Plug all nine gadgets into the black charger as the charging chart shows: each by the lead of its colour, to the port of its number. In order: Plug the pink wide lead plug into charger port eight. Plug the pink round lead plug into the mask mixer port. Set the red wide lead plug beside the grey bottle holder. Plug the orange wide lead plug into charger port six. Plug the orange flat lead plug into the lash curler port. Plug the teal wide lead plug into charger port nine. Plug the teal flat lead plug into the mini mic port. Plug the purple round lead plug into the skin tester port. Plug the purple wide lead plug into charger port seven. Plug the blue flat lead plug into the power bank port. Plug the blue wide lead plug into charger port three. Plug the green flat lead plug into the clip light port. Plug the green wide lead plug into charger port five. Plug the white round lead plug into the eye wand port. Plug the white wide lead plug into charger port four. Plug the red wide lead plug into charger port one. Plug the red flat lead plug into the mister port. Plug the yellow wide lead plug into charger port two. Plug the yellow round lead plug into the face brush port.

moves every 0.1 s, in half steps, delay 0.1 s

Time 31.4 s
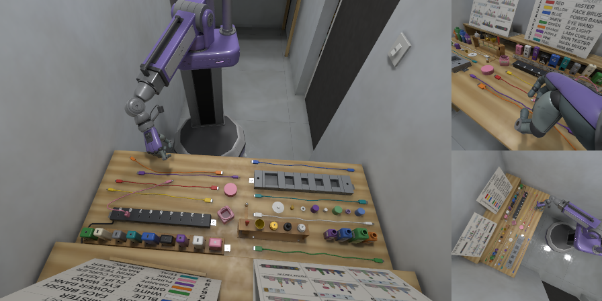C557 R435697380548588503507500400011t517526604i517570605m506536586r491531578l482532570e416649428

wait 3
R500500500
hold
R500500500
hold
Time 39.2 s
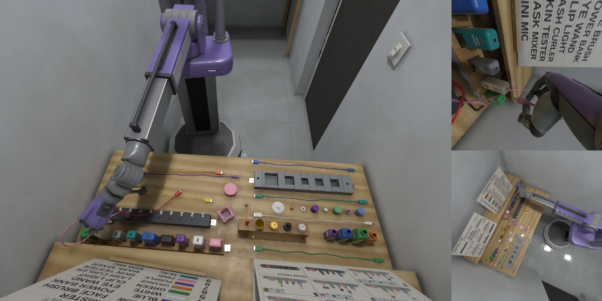C557 R379681304420559512489505401000t517536604i519558604m507532570r492529564l483531557e423644351

R439544492
R458534501499498502500
R474520502t501509495i502490494
R489508503t501506497i501493496r499500498
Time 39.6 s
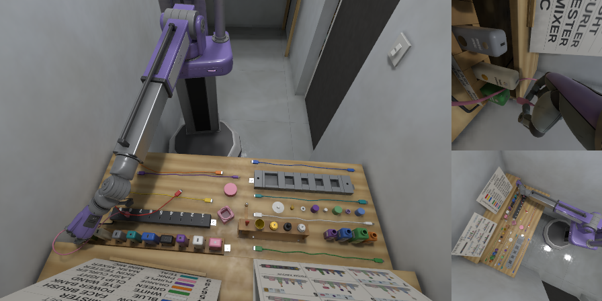C557 R366690301418556512489505401000t517536604i519558604m507532570r492529564l483531557e412654347

R497502503t501505497i501494496
hold
hold
R502504501496502501500r500500499
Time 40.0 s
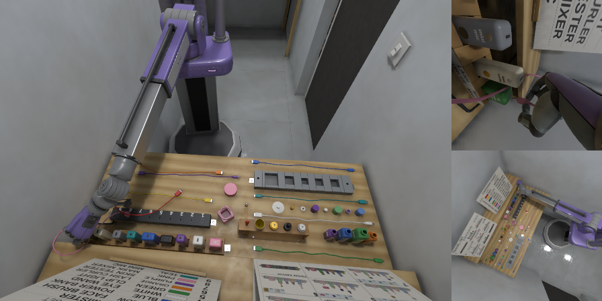C557 R363692301418556511489504401000t518536604i519558604m507532570r492529564l483531557e411655347

R504510501494504500500
R504510501494502500500
R501508503
R499506502
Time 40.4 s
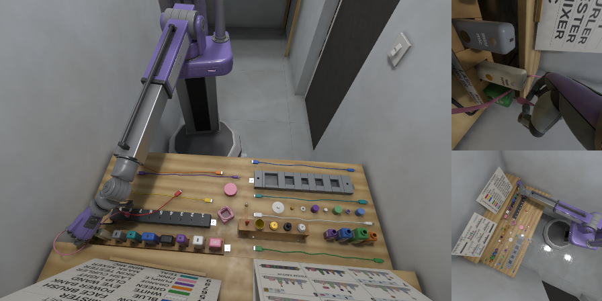C557 R364694301418556511488501401000t518536604i519558604m507532570r492529564l483531557e412657347

R499506502
hold
Rt501506497i502492496
Rt501507496
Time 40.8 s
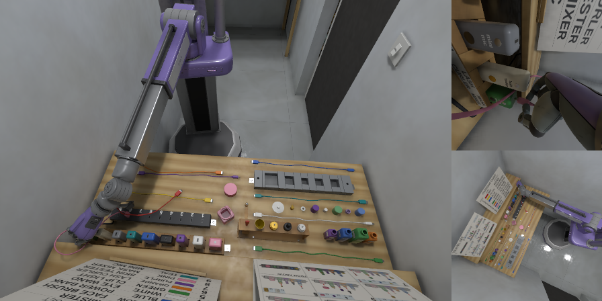C557 R364695301418556510488501401000t517536604i519558604m507532570r492529564l483531557e412659347

Rt501509496i502491495
Rt501510495i501489494
Rt502513492i502486491m500500501
R499502502499500502500t503520487i503481486m500500502l501500502
